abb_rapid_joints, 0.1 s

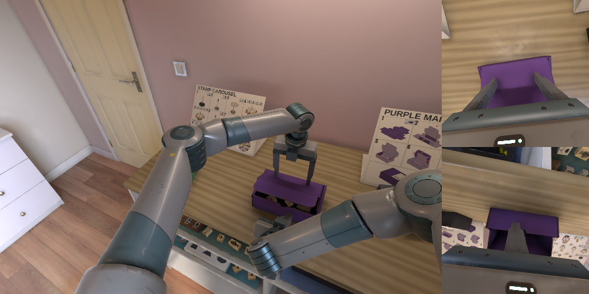R joints 92 -13 -125 102 -144 92 134, 616 130 64, 85 -4 -53, 5 100 0, 0. L joints 90 23 -94 70 88 -83 44, 754 152 117, 7 -1 -100, -5 -100 0, 103. Torso joints 748. Base. Camera 128 67 755, 68 39 -62, 43 -90 -10
T_ROB_R: MoveAbsJ [92.3,-12.5,-125.1,102.3,-144.2,91.7,134.5], vmax, fine, tool0;
T_ROB_R: g_MoveTo 0.0;
T_ROB_L: MoveAbsJ [89.8,22.8,-93.8,69.8,88.3,-83.3,44.2], vmax, fine, tool0;
T_ROB_L: g_MoveTo 103.3;
Set_torso [748.3];
Set_base [0.0,0.0,0.0];

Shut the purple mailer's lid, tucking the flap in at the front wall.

T_ROB_R: MoveAbsJ [96.2,-13.2,-121.2,109.0,-139.8,97.1,136.1], vmax, fine, tool0;
T_ROB_R: g_MoveTo 0.3;
T_ROB_L: MoveAbsJ [90.2,22.7,-94.3,69.8,88.6,-83.2,44.1], vmax, fine, tool0;
Set_torso [745.4];
Set_base [0.0,0.1,0.0];
